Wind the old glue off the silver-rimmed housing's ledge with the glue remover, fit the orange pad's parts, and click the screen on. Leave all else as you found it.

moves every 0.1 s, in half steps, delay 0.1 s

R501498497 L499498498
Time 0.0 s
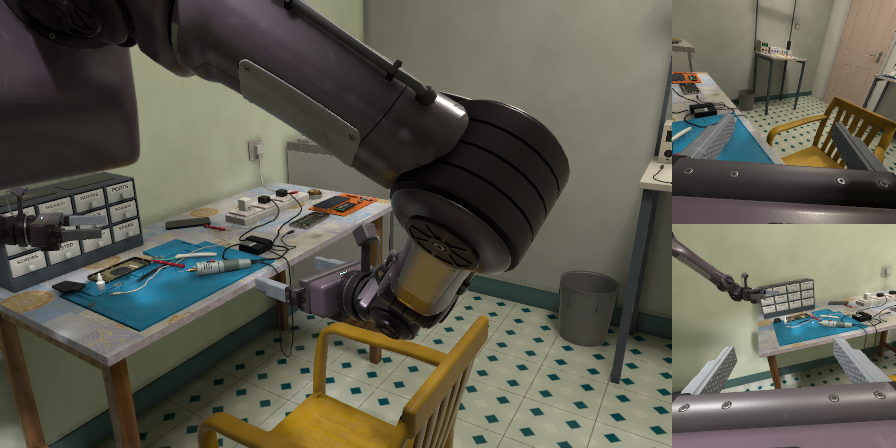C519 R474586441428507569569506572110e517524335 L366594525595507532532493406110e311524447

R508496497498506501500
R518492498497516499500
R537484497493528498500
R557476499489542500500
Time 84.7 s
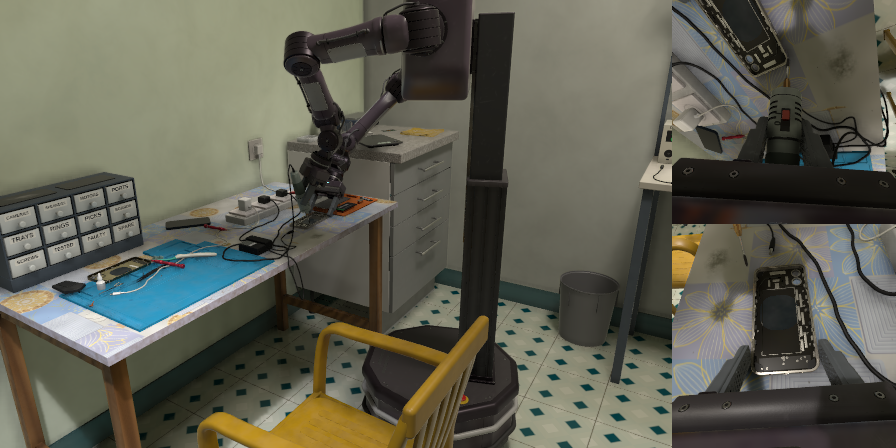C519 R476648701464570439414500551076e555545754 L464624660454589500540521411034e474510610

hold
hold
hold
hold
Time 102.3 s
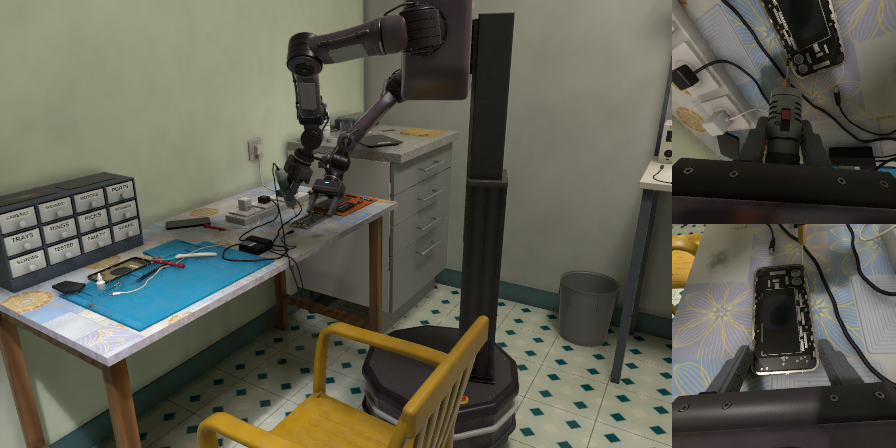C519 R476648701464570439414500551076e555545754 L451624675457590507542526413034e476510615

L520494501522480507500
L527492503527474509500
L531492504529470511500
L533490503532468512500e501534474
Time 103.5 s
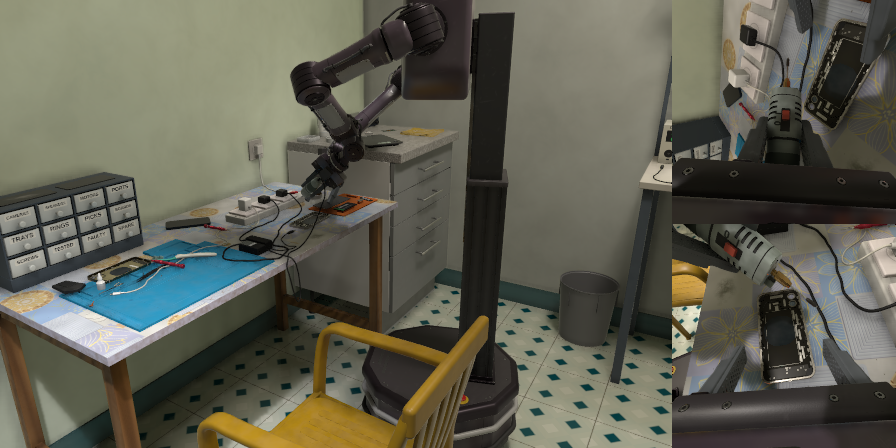C519 R476635700459567438420505560086e561539760 L469620678429567522565575484034e479529605

R489446493467548491500 L510496498510492505500
R490450495469544492500 L506498500505496502500
R492458496475538494500
R495470498482528496500
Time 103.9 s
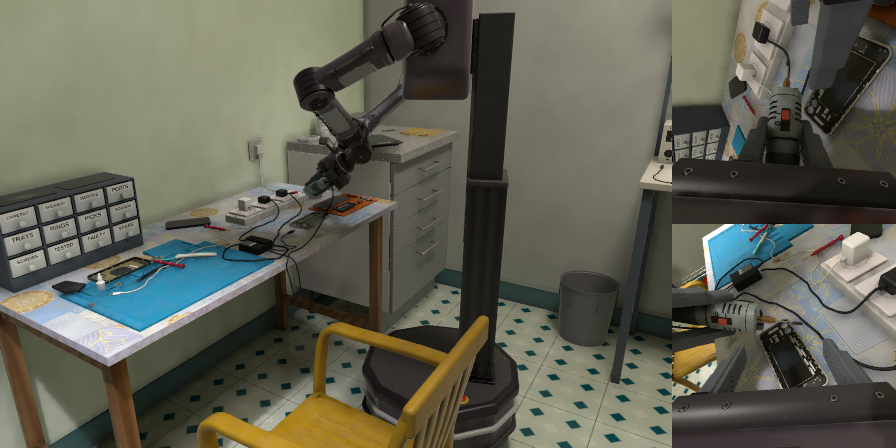C519 R474624699442556441446527580086e572539761 L471619678425562521563578495034e481532605

R497480497489518498500
R499488498
R501496497498502501500
hold
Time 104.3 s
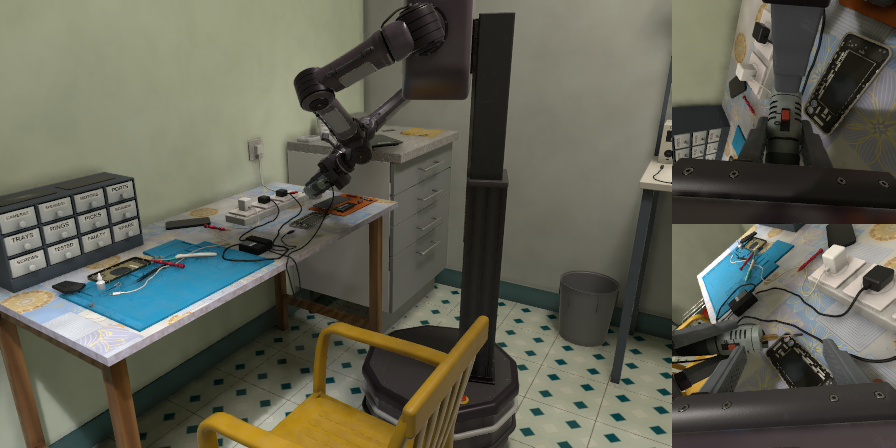C519 R473619699434552445459537584086e576539762 L471619678425562521563578495034e481532606

hold
hold
hold
R501498497
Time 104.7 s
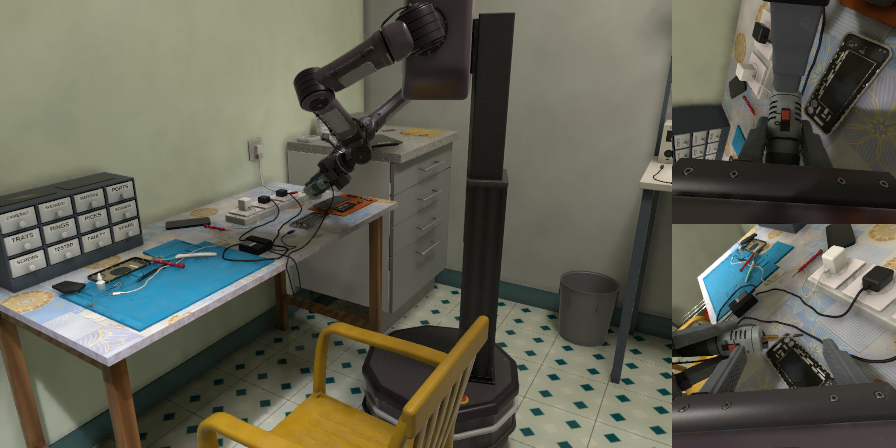C519 R472619699434552445459537584086e576539761 L471619678425562521563578495034e481532606

hold
hold
hold
hold
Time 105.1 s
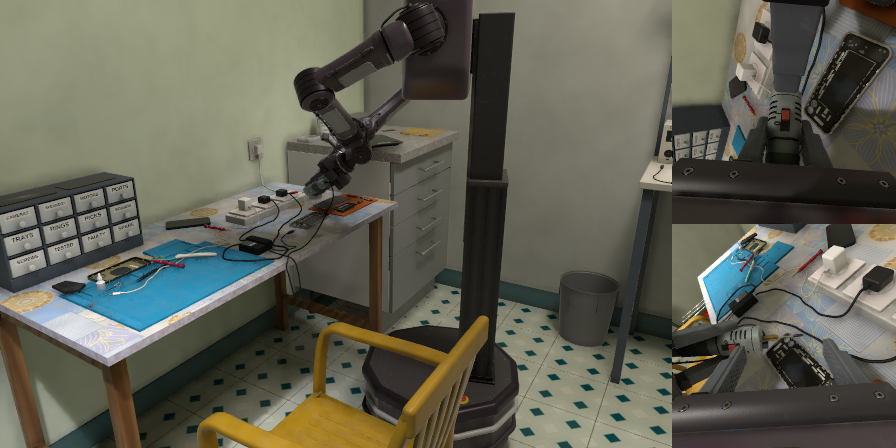C519 R472619699434552445459537584086e576539761 L471619678425562521563578495034e481532606

hold
hold
hold
hold
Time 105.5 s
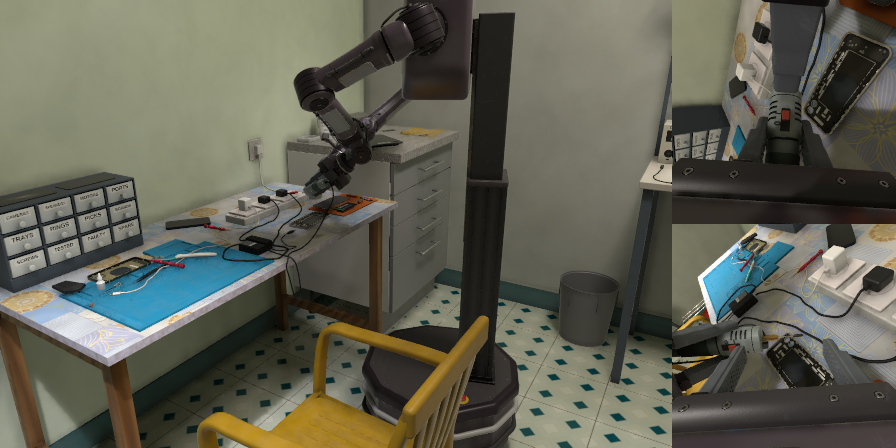C519 R472619699434552445459537584086e576539761 L471619678425562521563578495034e481532606

hold
hold
hold
hold
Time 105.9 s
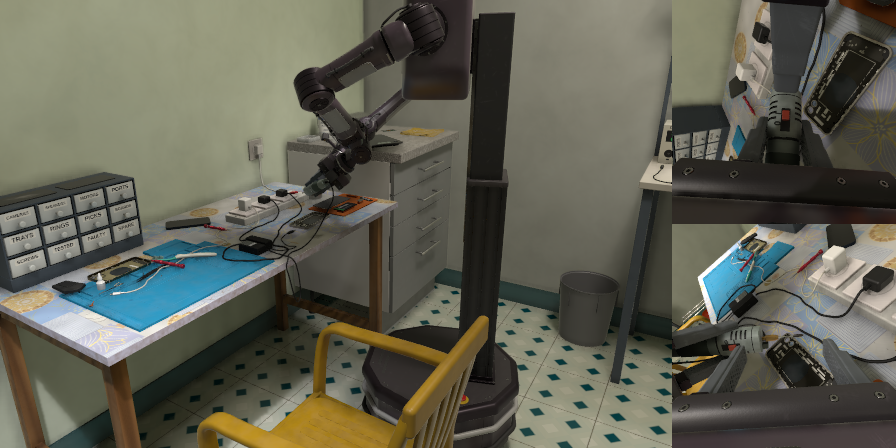C519 R472619699434552445459537584086e576539761 L471619678425562521563578495034e481532606

hold
hold
R493506488
R488512479
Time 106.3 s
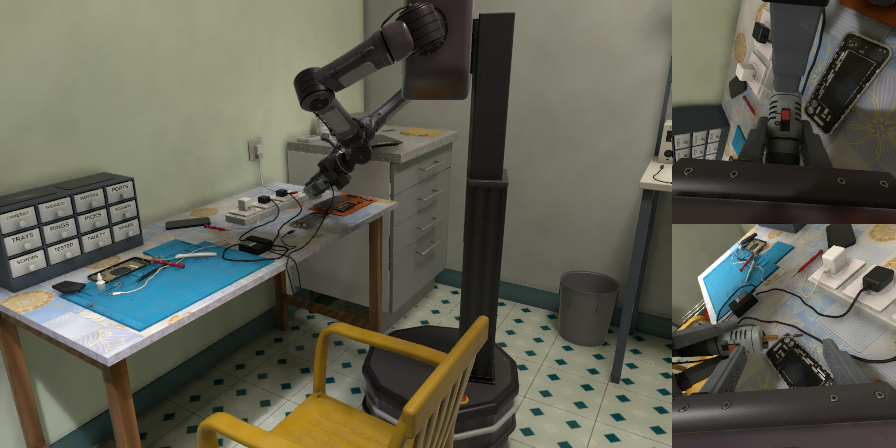C519 R472619699434552445459537584086e576539761 L471619678425562521563578495034e481532606

R490510474500502500500
R495504474
R504498475
R510490480
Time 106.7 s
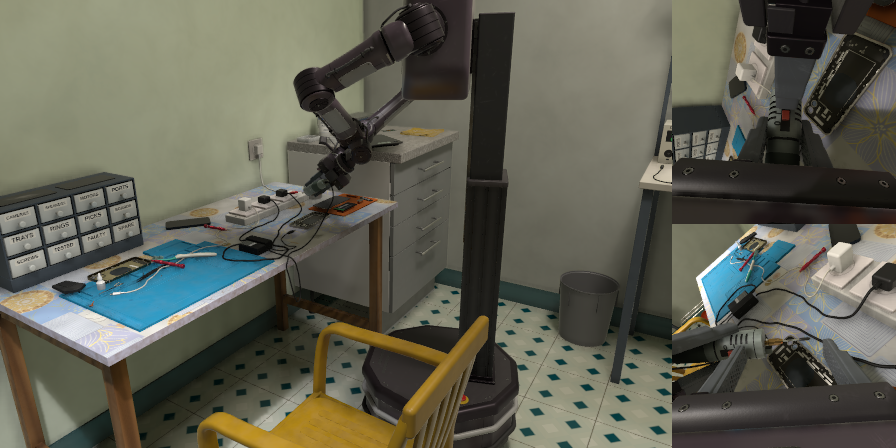C519 R470622694434552446460537584086e573543759 L471620678425562521563578495034e481532606

R512490481
R511488479
R510490480
L496500501500498500500
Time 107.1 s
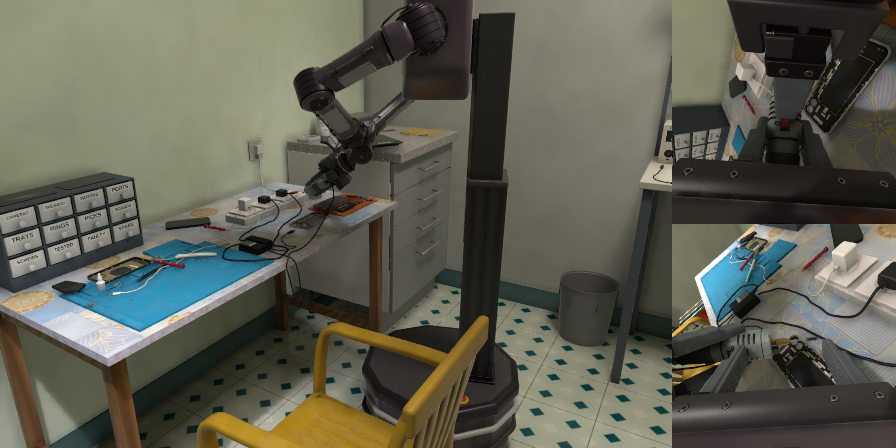C519 R472621692433552447461536585084e574543759 L472619678425562521563578495034e481532605

hold
L497500503
hold
R508492487
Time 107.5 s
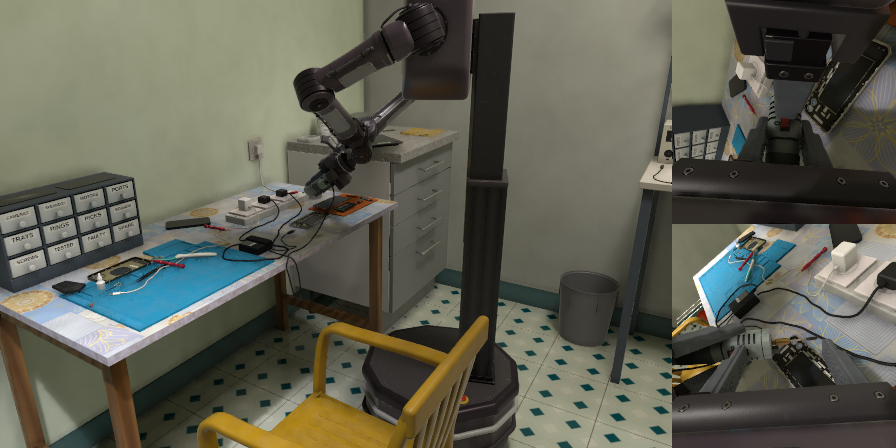C519 R472620692433553448462535585084e575543759 L472619677425562521563578495034e481532605

R512488498
R515486507
R518486515
R516488515
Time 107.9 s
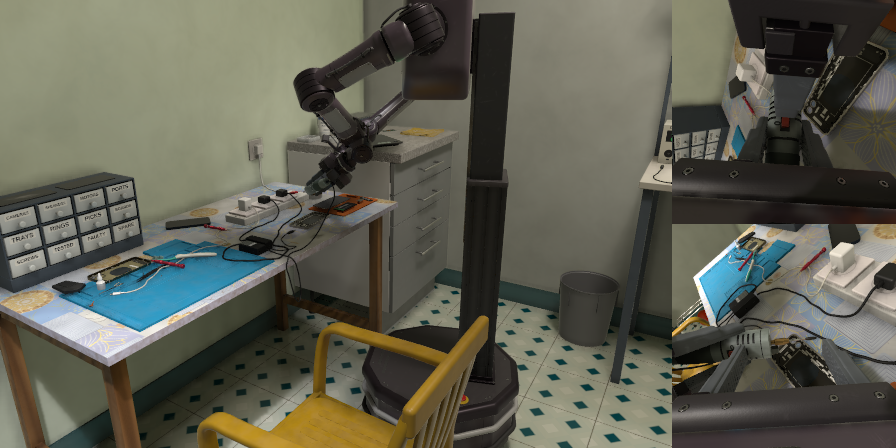C519 R472620694433553448461536585085e575541760 L472619678425562522563578495034e481532605

hold
hold
R501498497
hold
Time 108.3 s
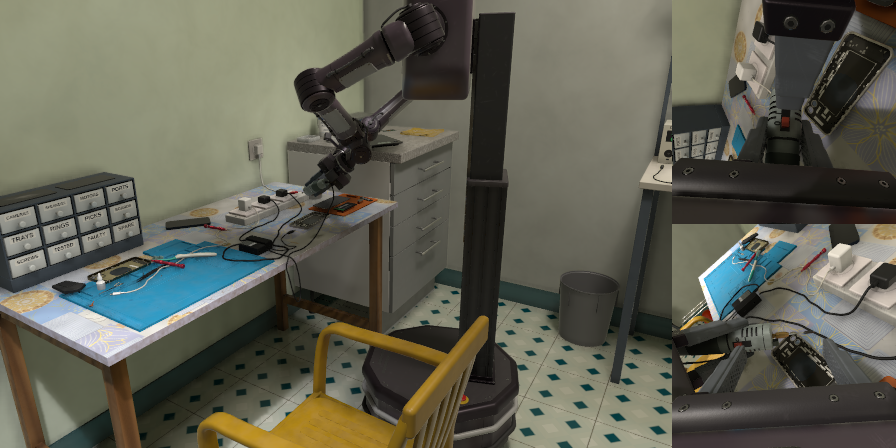C519 R474618696434552446460537584086e577539761 L471619678425562521563578495034e481532605

B501501503
B504507515
B508515532
B512523548
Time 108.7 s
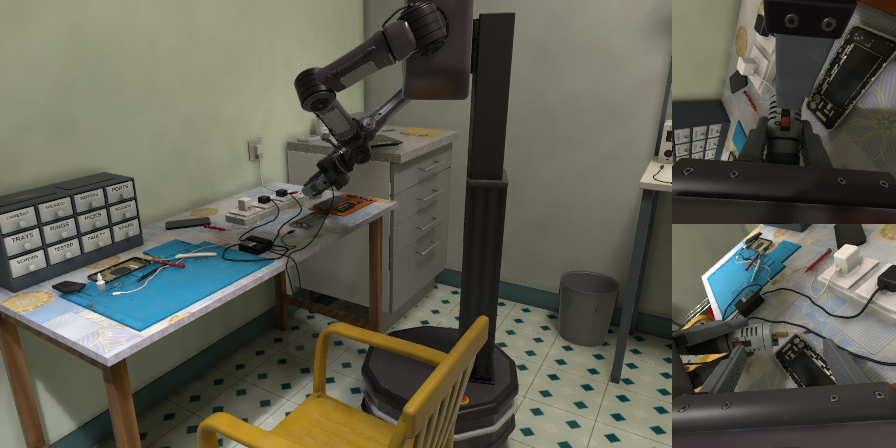C519 R472618692435551444457537583086e574539761 L469619674424562518563578497034e481532603

B514527557
B514528558
B512525552
B509518538
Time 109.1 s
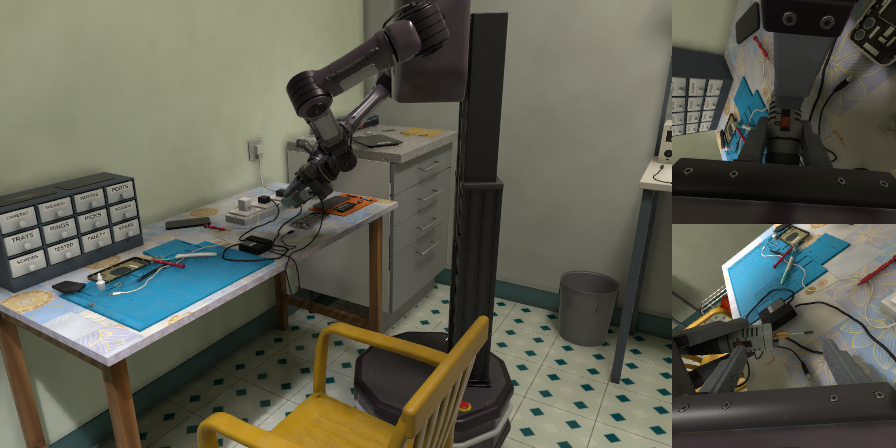C519 R455618662446552434444537574086e546539749 L455620644422562506563577508034e480532578

B505509520
hold
hold
hold
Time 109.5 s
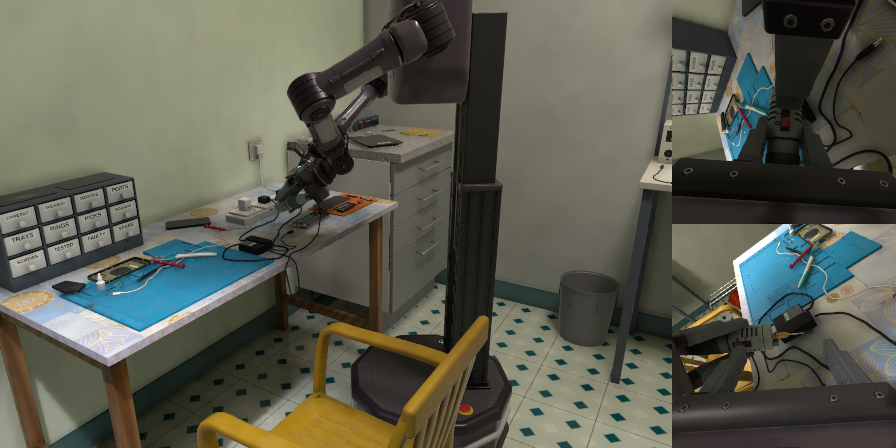C519 R452618653449552431440537571086e535539742 L454619635422562501562578511034e481532567

hold
hold
hold
hold
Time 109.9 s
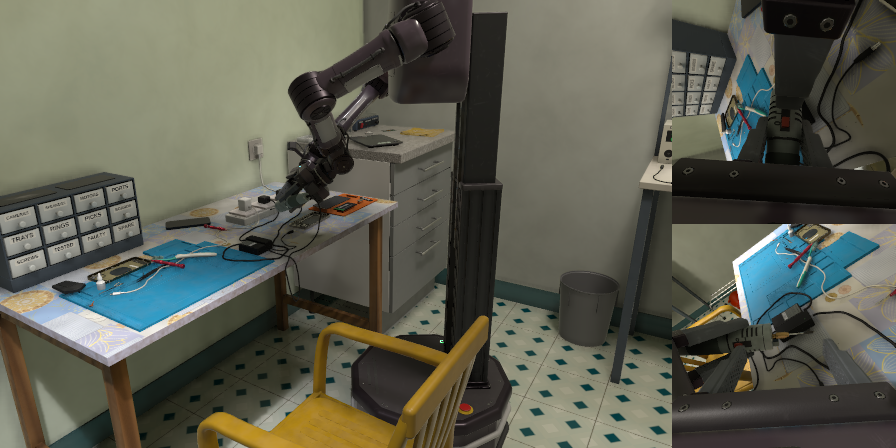C519 R452618653449552431440537571086e535539742 L454620635422562501562578511034e481532567

hold
R503498501500500500492
R504496505
R504492511 L501498496
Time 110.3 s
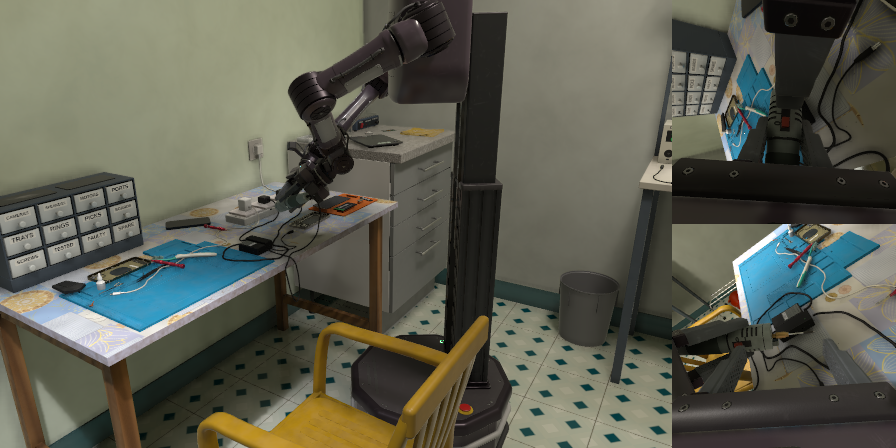C519 R452618654449552431440537571086e535539742 L454619635422562501562578511034e481532567

R508488523 L496500489507494502500
R512488534 L493502479513486502500
R521490546503498501492 L484506468523474504500
R530494553505496502500 L478508457532464505500
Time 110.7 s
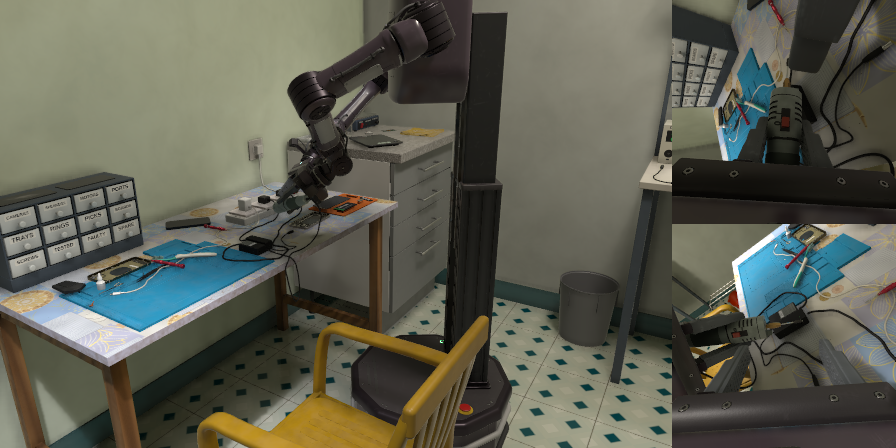C519 R454616660449552431440537571072e537535745 L452620633421562500560577521034e481532566

R539502556508494504492 L473512448536458506500
R548510557510492505500 L471514443541454507500
R552516556513490506492 L470514441541454508500
R554516555513490506500 L470514441541454508500
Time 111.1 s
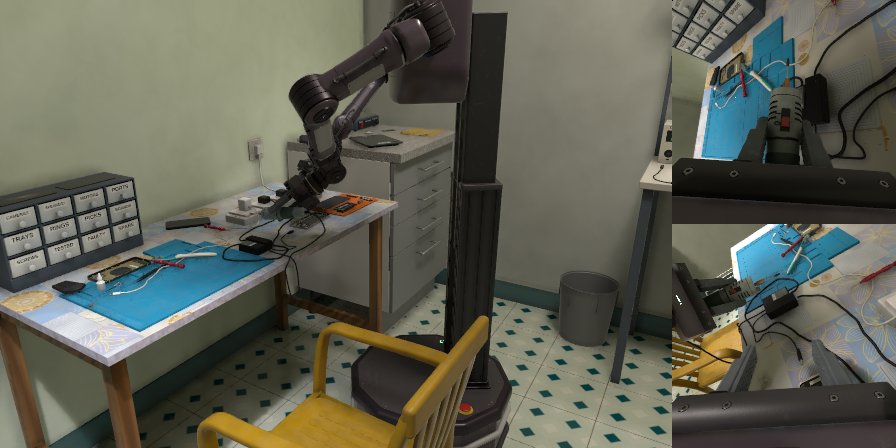C519 R463617673451555432436530570056e541526750 L446623621420559490543568560034e482533560

R553516557512492504500 L470514441543454508500
R553516557512492504500 L470514441543452508500
R553516557512490504500 L472514440541452507500
R553516557513490506500 L473516442541454507500
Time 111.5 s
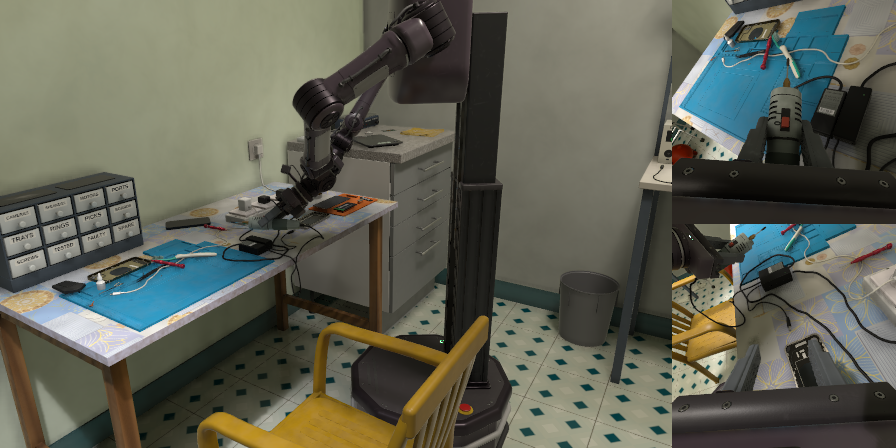C519 R474621686454560434430521568054e545518754 L439627608422559480512545589034e485535552

R553516557513492506497 L471516444541454508500
R554516555514492503500 L468516446543454508500
R553514557514490503500 L464520447541456507500
R551514558513490506500 L456524450534460507500
